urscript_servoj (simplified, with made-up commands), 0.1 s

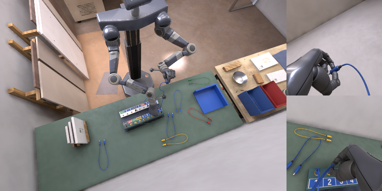R joints 12 68 -82 59 32 -59 86, 682 -24 988, 14 27 -95, 92 -38 2, 0, tips 14 38 125, 16 57 126, 6 43 72, -10 41 64, -22 40 58. L joints 39 68 -100 108 -65 -70 114, 568 69 1315, 98 -20 0, -1 -7 -100, 0, tips 19 -35 106, 19 -56 107, 6 -45 63, -10 -43 56, -22 -42 50. Torso joints 693. Base. Camera 875 -243 2131, -32 13 -94, 34 94 1
right: servoj([0.2038, 1.1863, -1.4346, 1.0235, 0.5661, -1.0278, 1.5070])
right: rq_move(255)
right: set_thumb([0.014, 0.038, 0.125])
right: set_index([0.016, 0.057, 0.126])
right: set_middle([0.006, 0.043, 0.072])
right: set_ring([-0.010, 0.041, 0.064])
right: set_little([-0.022, 0.040, 0.058])
left: servoj([0.6863, 1.1924, -1.7464, 1.8867, -1.1349, -1.2147, 1.9894])
left: rq_move(254)
left: set_thumb([0.019, -0.035, 0.106])
left: set_index([0.019, -0.056, 0.107])
left: set_middle([0.006, -0.045, 0.063])
left: set_ring([-0.010, -0.043, 0.056])
left: set_little([-0.022, -0.042, 0.050])
set_torso([0.693])
set_base([0.000, 0.000, 0.0000])

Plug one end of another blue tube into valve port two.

right: set_thumb([0.015, 0.041, 0.124])
right: set_index([0.017, 0.053, 0.125])
right: set_little([-0.021, 0.040, 0.058])
left: servoj([0.6387, 1.1493, -1.7621, 1.9127, -1.1572, -1.2664, 1.9250])
left: rq_move(255)
left: set_thumb([0.021, -0.050, 0.099])
left: set_index([0.022, -0.042, 0.097])
left: set_middle([0.006, -0.044, 0.063])
left: set_ring([-0.010, -0.042, 0.056])
left: set_little([-0.021, -0.042, 0.051])
set_base([0.000, 0.000, -0.0004])
